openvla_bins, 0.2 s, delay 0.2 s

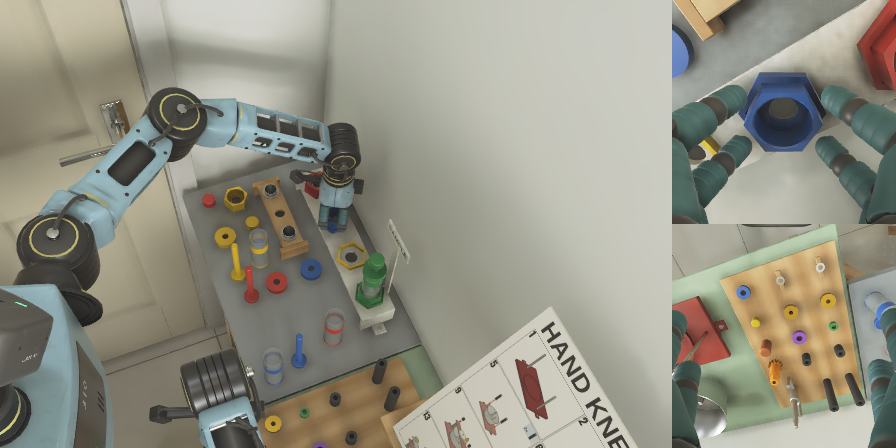R -150 297 1012, -5 52 85, -8 -85 51, 112, tips 19 -66 131, 19 66 131, -19 66 131, -19 -66 131. L -2 -22 1455, -5 51 86, 14 -85 51, 43, tips 19 30 131, 19 -30 131, -19 -30 131, -19 29 131. Base. Camera 1308, 5 -52 -85

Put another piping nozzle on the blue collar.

128 128 128 128 128 128 255 128 128 128 128 128 128 128 128 128 128 128 128 103 132 120 128 112 100 99 128 128 128 128 128 128 128 128 128 128 128 128 128 128 128
